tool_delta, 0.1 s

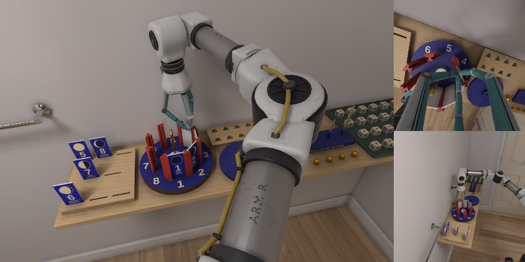R -66 470 598, 6 100 5, 100 -6 0, 0, tips 0 -6 197, 7 5 199, -5 1 198. Base. Camera 592, -4 64 77, 100 7 0

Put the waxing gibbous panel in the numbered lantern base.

R500500499500500500502t500498500i501500500m499500500 B500500500
